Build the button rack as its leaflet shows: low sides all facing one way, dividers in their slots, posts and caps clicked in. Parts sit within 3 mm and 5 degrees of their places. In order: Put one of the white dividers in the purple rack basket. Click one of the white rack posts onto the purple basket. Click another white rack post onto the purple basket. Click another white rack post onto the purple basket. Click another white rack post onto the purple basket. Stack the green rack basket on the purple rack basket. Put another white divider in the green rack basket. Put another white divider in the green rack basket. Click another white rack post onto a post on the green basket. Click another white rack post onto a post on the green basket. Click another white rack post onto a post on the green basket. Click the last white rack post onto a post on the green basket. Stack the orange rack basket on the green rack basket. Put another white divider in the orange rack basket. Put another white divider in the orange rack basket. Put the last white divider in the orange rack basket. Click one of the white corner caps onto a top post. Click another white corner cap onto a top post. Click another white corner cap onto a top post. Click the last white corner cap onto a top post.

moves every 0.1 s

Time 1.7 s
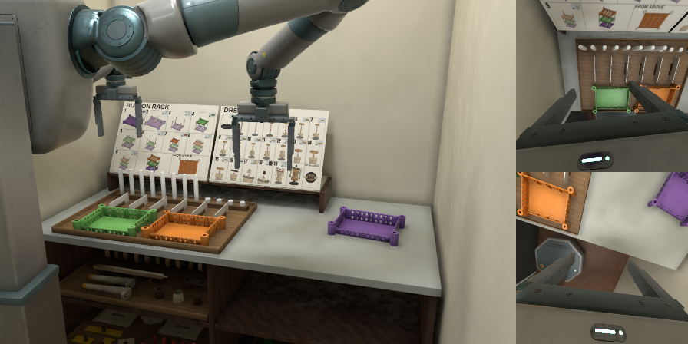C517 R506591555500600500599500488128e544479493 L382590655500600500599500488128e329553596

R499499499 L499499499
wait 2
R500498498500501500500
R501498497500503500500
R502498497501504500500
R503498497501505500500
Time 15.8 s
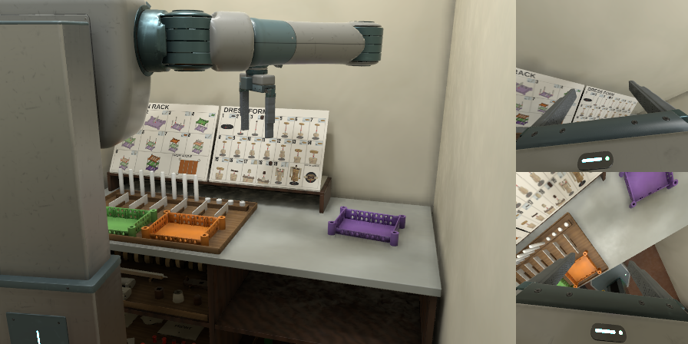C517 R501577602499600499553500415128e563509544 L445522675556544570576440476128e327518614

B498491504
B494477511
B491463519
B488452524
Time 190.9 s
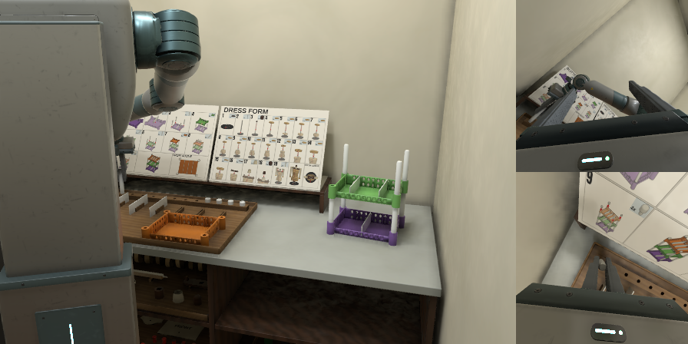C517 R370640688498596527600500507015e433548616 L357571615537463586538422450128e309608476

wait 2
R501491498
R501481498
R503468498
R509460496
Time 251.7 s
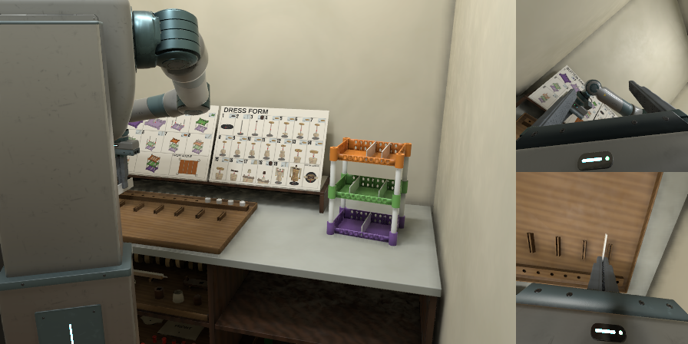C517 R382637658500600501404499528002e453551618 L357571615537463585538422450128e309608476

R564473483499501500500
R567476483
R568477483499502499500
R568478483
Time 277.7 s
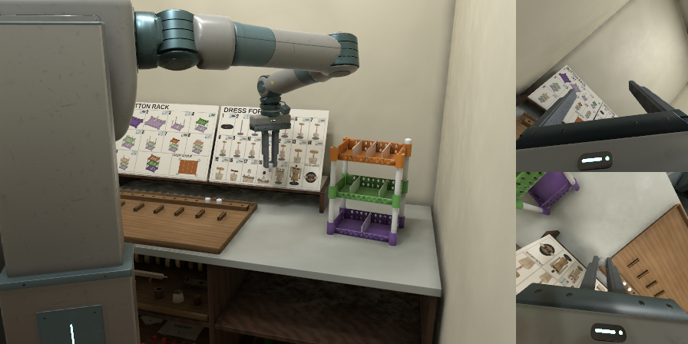C517 R514611634500600501408500460019e555516564 L357571615537463585538422450128e309609476

R548461470
R548461470
R549460469
R548460469
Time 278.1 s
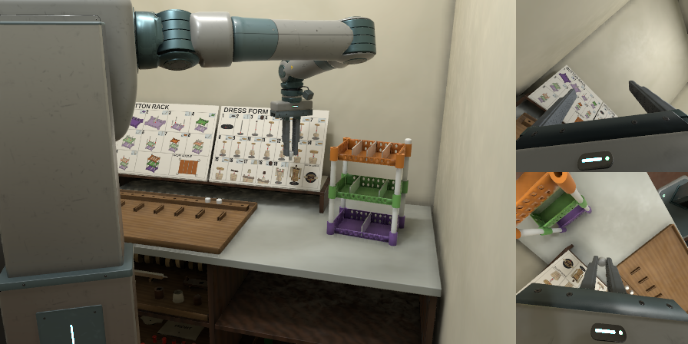C517 R529600626500600501408500460019e561507548 L357571615537463586538422450128e309609476

R548460469e509482455
R548461470e507487455
R549462469e505489457
R550466468e503488459
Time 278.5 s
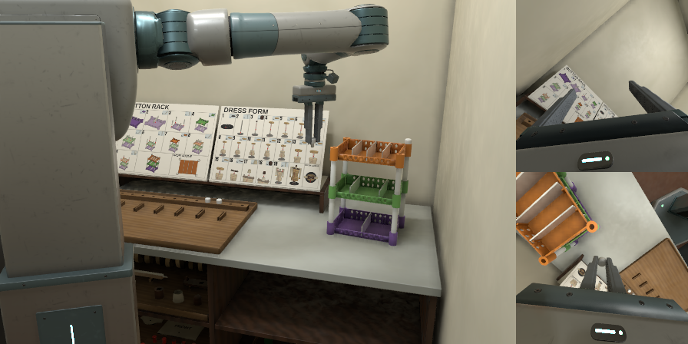C517 R547585615500600501409500460019e564501532 L357571615537463585538422450128e309608476

R552471467
R554479466
R557485465
R558489464
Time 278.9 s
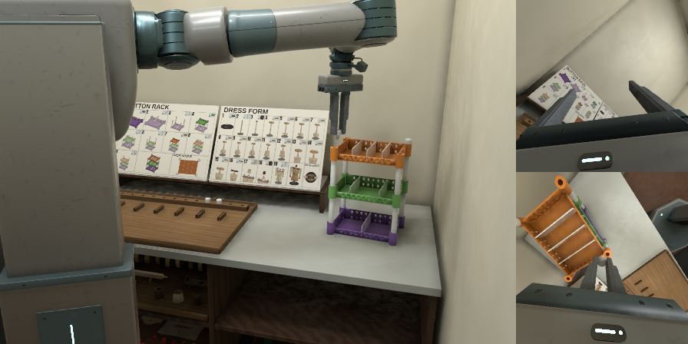C517 R566577604499600500409500460019e564497520 L357571615537463586538422450128e309608476

R559491464
R558491464e498496476
R558492464
R554495466
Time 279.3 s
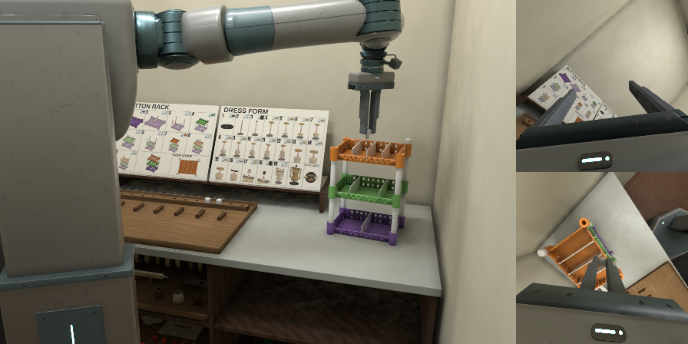C517 R586575593499600500408499460019e564495511 L357571615537463586538422450128e309608476

R549500469
R541505473
R533508478
R523508485
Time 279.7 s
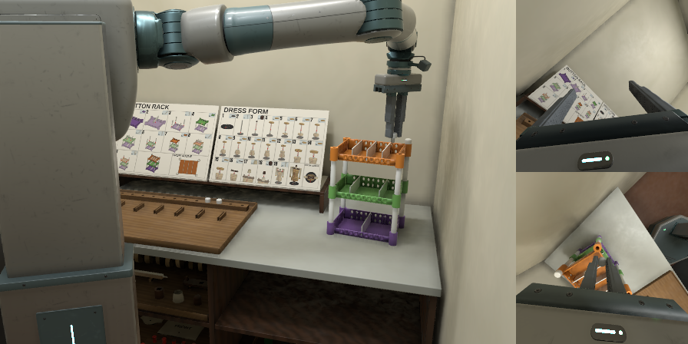C517 R599576585499600500408499460019e564495508 L357571615537463586538422450128e309608476

R515506490
hold
R502501497
R500499498
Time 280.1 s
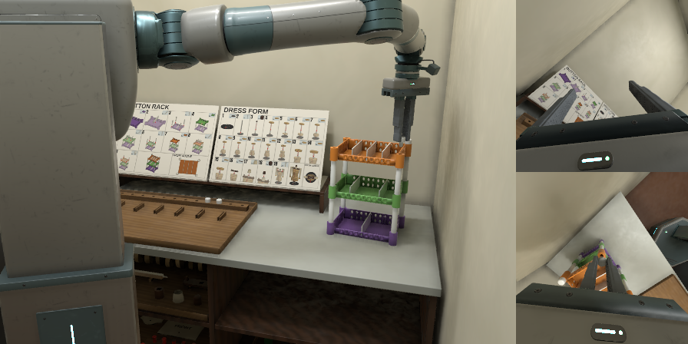C517 R605578582500600500408500460019e564495508 L357571615537463586538422450128e309608476

hold
hold
R500505499
R500511499e501506503
R500515500e501509503
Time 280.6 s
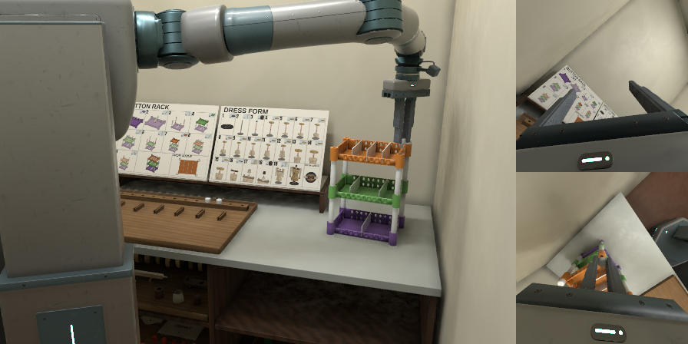C517 R605580581500600500408500460019e564495509 L357571615537463586538422450128e309608476

R500514500e501507503
R499513499
R499513498
R499514499
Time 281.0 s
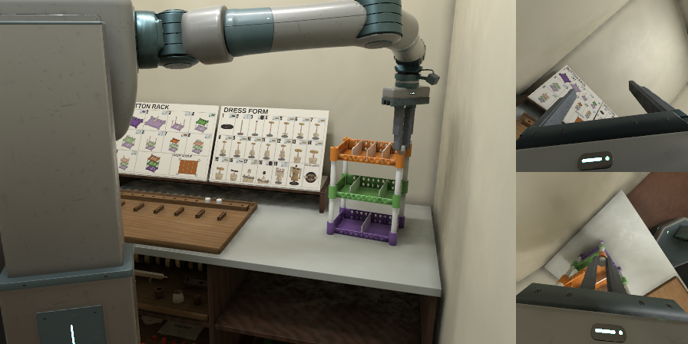C517 R605585582500600500408500460019e564497510 L357571615537463586538422450128e309608476

R499513499
R499511499
R499509499
hold
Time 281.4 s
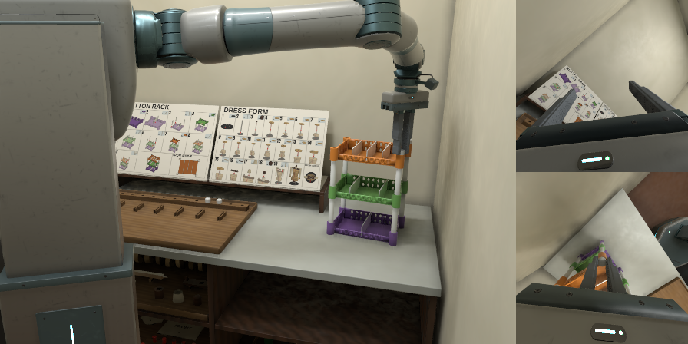C517 R605587582500600501408500460019e564498510 L357571615537463586538422450128e309608476

R500507499
R500501499
R500495499
R500492499
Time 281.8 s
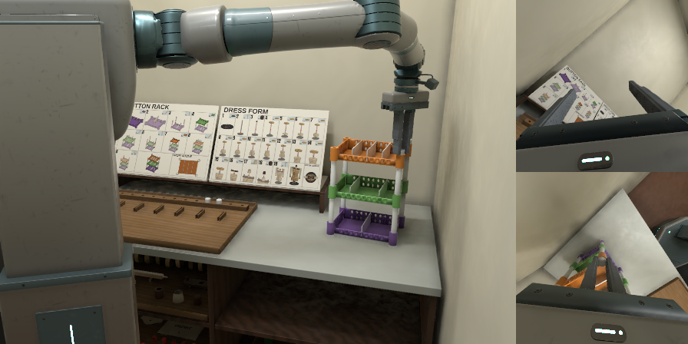C517 R605587582500600500408500460019e564498510 L357571615537463586538422450128e309608477

hold
R498492498
hold
hold
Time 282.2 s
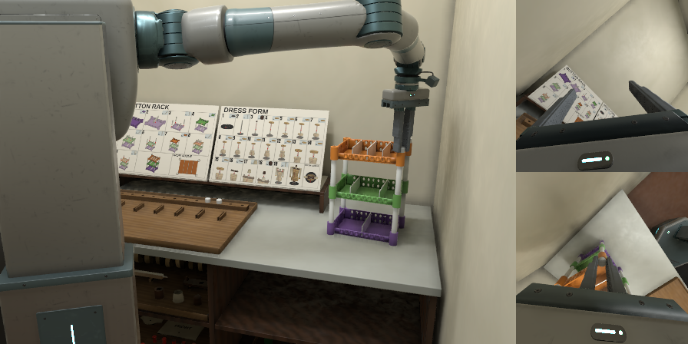C517 R605585582500600500409500460019e564497510 L357571615537463586538422450128e309608476

hold
hold
R499502499
R499504499500500500515
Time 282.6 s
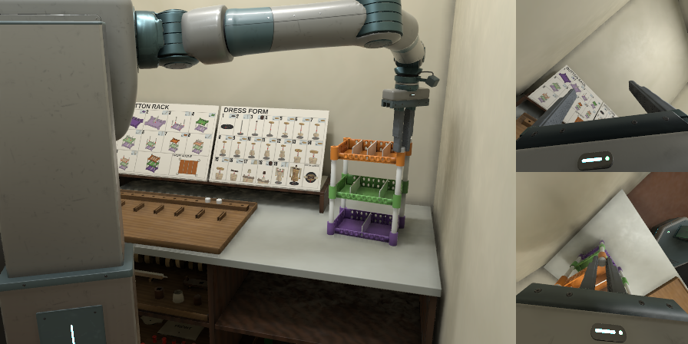C517 R605586582500600500408500460019e564497510 L357571615537463586538422450128e309608476

R499504499
hold
hold
hold
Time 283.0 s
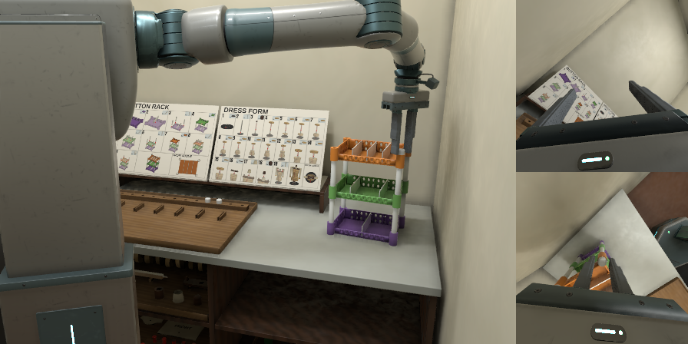C517 R605587582500600500408500460034e564497510 L357571615537463586538422450128e309608476

hold
R499490499
R497482500e499501495
R489476504e499498495
R478476510
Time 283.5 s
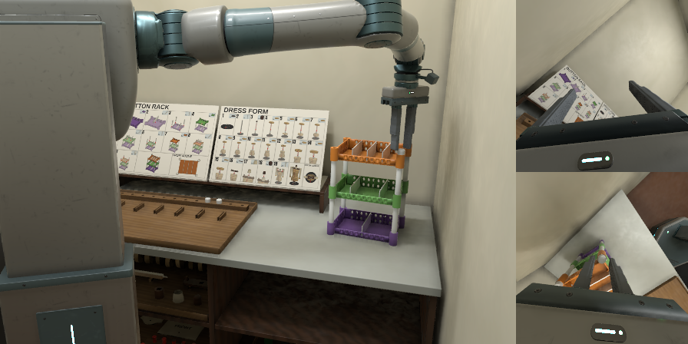C517 R604583582500600500408500460034e564497509 L357571615537463586538422450128e309608476

R462484519
R449493527
R441501533
R438505534e502504517
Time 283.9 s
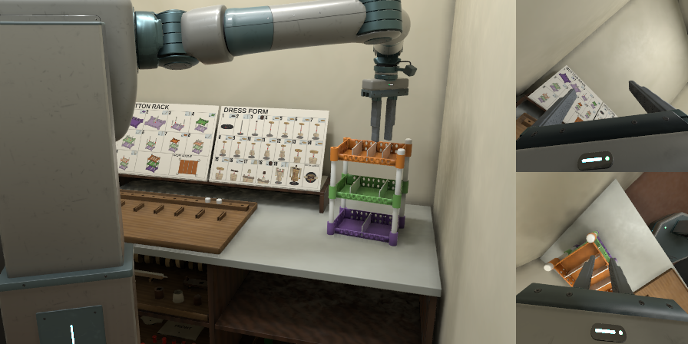C517 R590579590500600500408500460034e564495511 L357571615537463586538422450128e309609476

R437506534
R437505534
R437505534
R437505534
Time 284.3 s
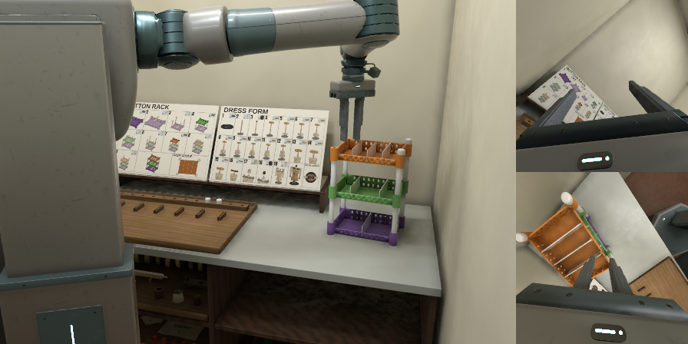C517 R569582602500600500408500460034e564497519 L357571615537463586538422450128e309608476

R437507534
R438510533
R440517532
R443525530
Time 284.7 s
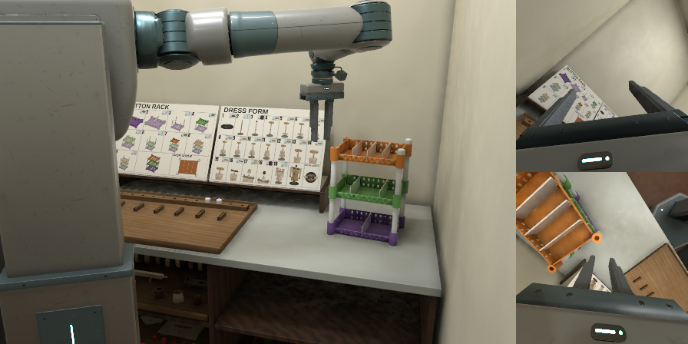C517 R548585613500600500408500460034e564500531 L357571615537463586538422450128e309608476

R444531530
R445534529
R445534529
R446534529
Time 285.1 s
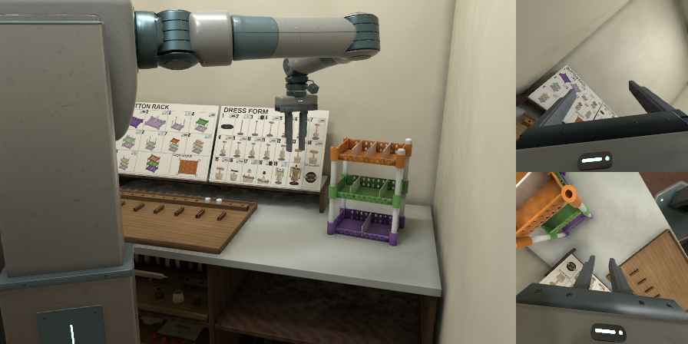C517 R532595622500600500408500460034e561507548 L357571615537463586538422450128e309608476

R446534529
R446534529
R445535529e477526551
R445535529e474524551
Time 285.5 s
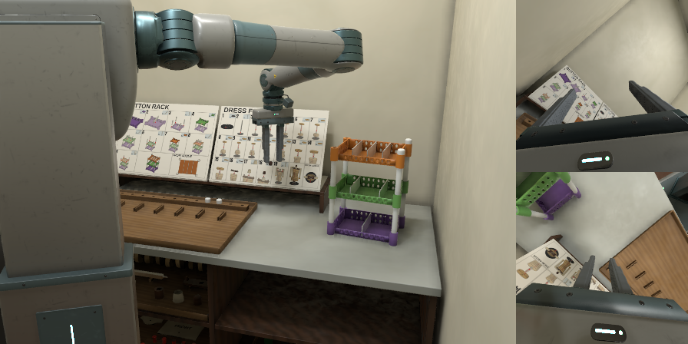C517 R512609633500600499408500460034e555516564 L357571615537463586538422450128e309608476

R446534530e470525551
R446534529
R446534529
R446534529
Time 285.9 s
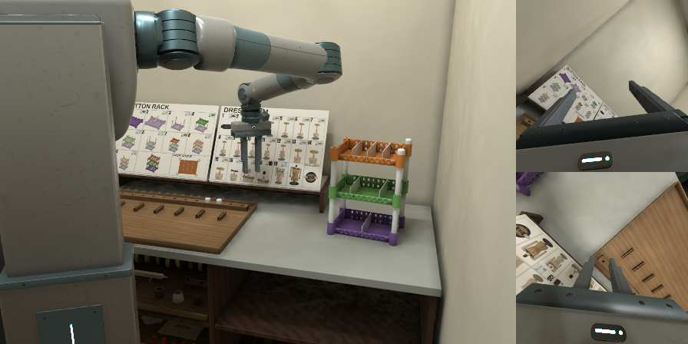C517 R496619642500600499408500460034e544524581 L357571615537463586538422450128e309608476

R446534529
R446534528
R449533527
R454531525
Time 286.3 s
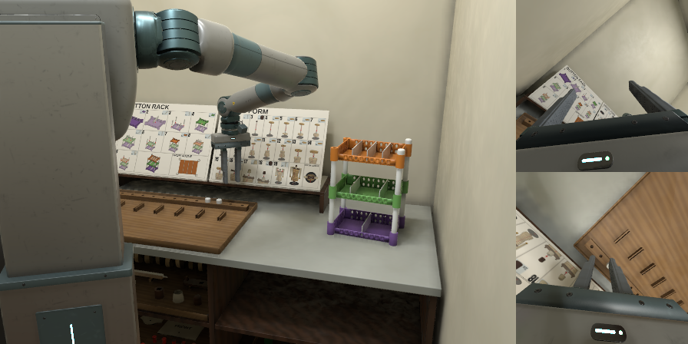C517 R476632653500600499408500460034e530534595 L357571615537463586538422450128e309608476

R465530518
R477529511
R488523505
R494517502
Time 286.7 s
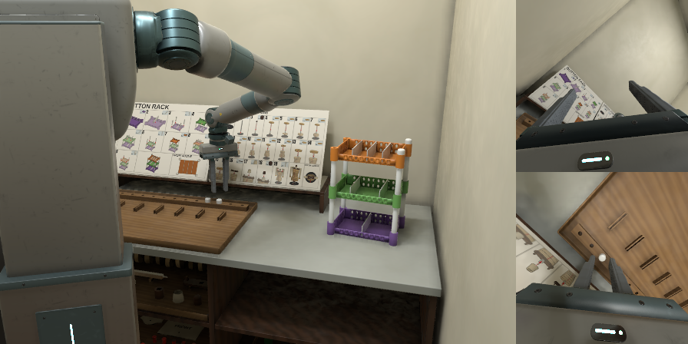C517 R467643658500600499408500460034e520541600 L357571615537463586538422450128e309608476

hold
hold
hold
hold
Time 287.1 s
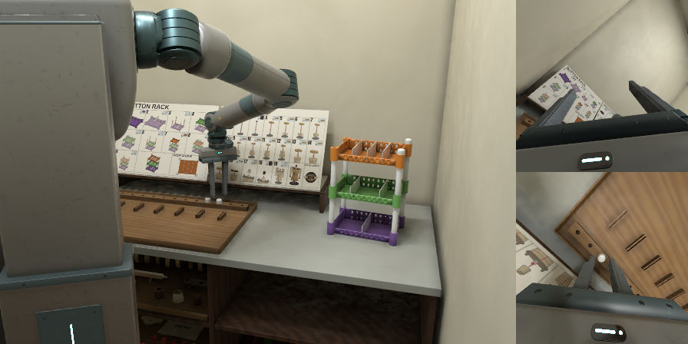C517 R466645658500600500408500460034e519543601 L357571615537463586538422450128e309608476

R500505500
R500511500
R500516500
R500516500
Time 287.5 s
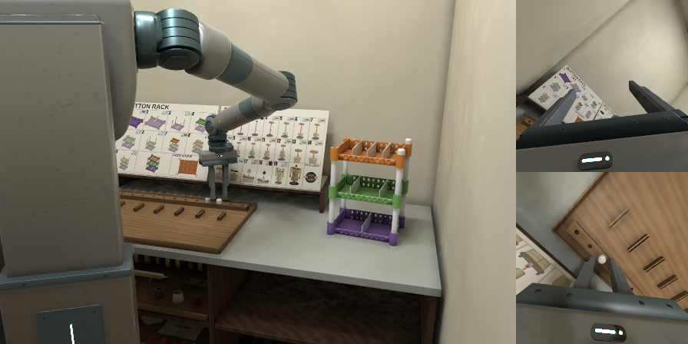C517 R466648659500600500408500460034e518544601 L357571615537463586538422450128e309608476

R500514499
R499510499e494503503
hold
hold
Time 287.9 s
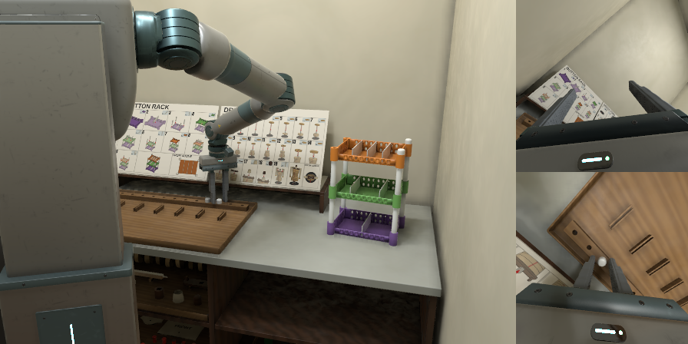C517 R466653659500600500408500460034e516546601 L357571615537463586538422450128e309608476

hold
R500499499500500500466
hold
hold
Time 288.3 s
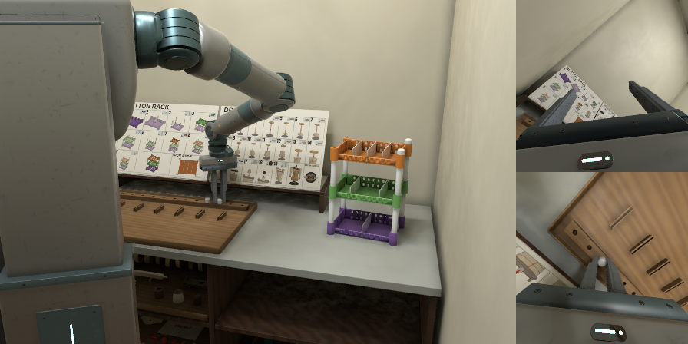C517 R467653659500600500408500460019e516546601 L357571615537463586538422450128e309608476

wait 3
R499491498
R500482498
R502469499
R506461497
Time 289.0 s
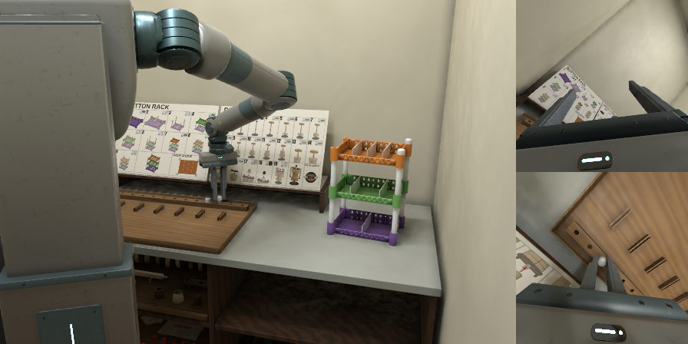C517 R467648658500600500408500460019e518543601 L357571615537463586538422450128e309608476

R519455495
R534455491
R547457488
R553460486
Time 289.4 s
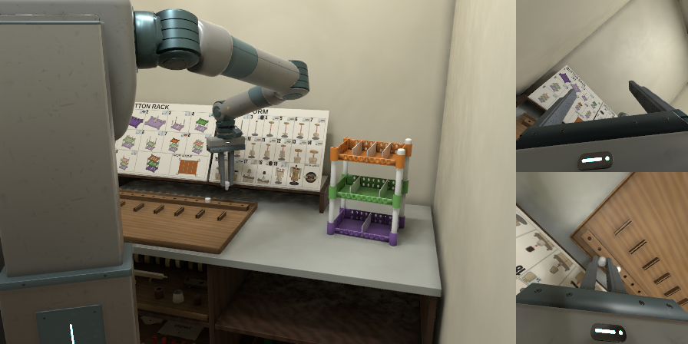C517 R476634657500600501408500460019e528535596 L357571615537463585538422450128e309608476

R555461486
R555461487
R555461487
R555461486
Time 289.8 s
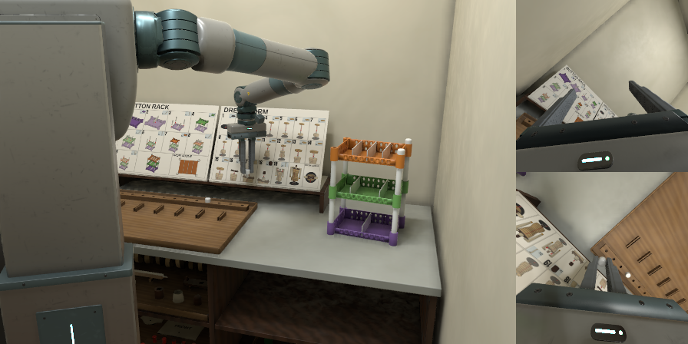C517 R492623653500600500408500460019e540526586 L357571615537463586538422450128e309608476

R555461486
R555461486
R555462486
R555462486
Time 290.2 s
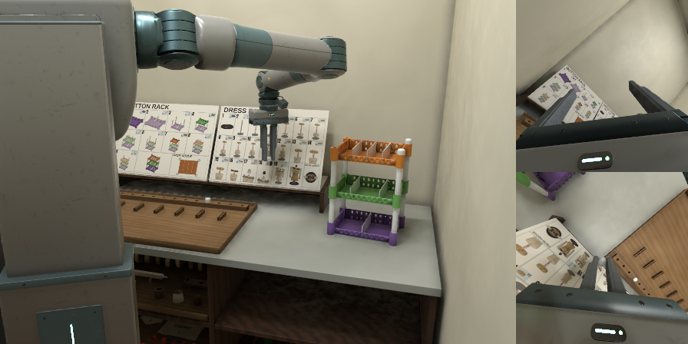C517 R513609649500600500409500460019e549519574 L357571615537463586538422450128e309608476

R555462486
R554461487
R555461486
R554461486
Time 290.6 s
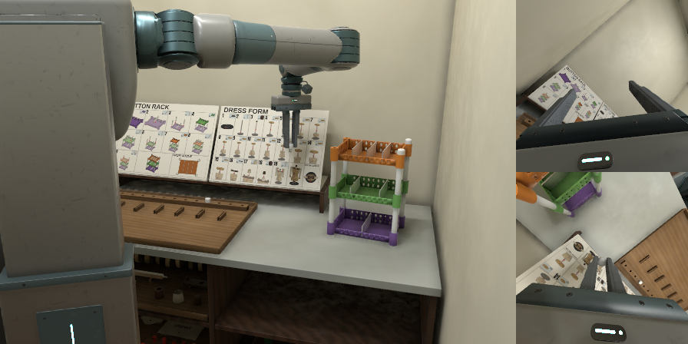C517 R530598645499600500409500460019e555513564 L357571615537463586538422450128e309608476

R555461486
R555461486
R555461486
R554463486
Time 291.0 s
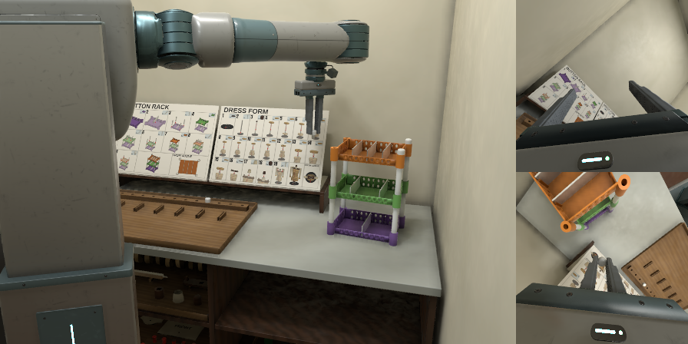C517 R551584641499600500408499460019e559509556 L357571615537463586538422450128e309608476

R552470487
R550479487
R544492489
R537501491
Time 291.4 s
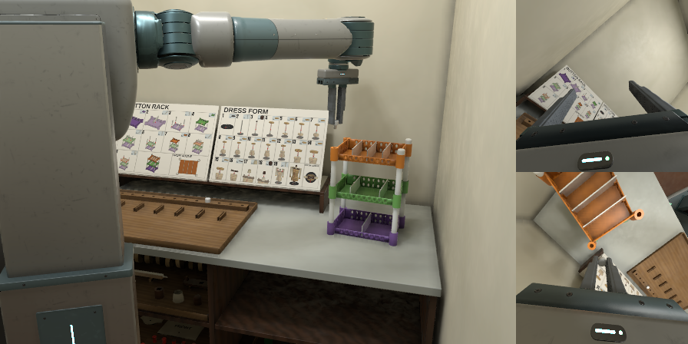C517 R568576637499600500408499460019e560507552 L357571615537463586538422450128e309608476

R526505493
R517505494
R509502496
hold
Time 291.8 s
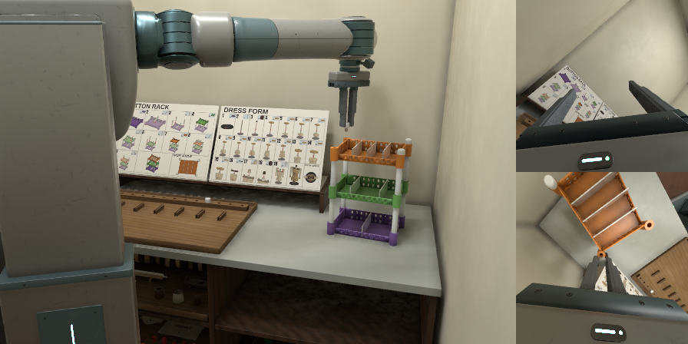C517 R575578635500600500408500460019e560507552 L357571615537463586538422450128e309608476

hold
R499499499
hold
hold
R499505498
